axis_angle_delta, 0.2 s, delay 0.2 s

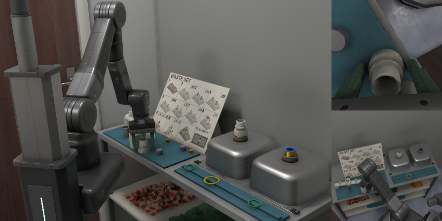R 441 -115 29, 0 0 -100, -38 92 0, 66. Base. Camera -1185 -648 781, 91 24 -33, 24 -97 -5

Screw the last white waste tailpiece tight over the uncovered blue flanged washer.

position: -0.1 0.0 -0.1; gripper: 4.2
